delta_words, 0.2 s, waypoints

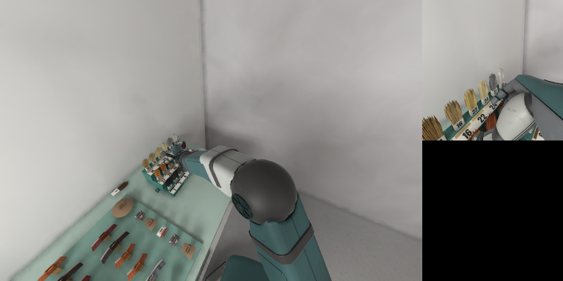R -228 553 488, -72 68 11, 15 -1 99, 40, tips 15 9 124, 16 84 125, 6 44 74. Base. Head 28 42. Camera 727, 0 67 74, 100 0 0

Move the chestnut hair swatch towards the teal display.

R left 48 near 45 ccw 6 tipright 1 close 1t500500500i500500500m500500500 B500500500
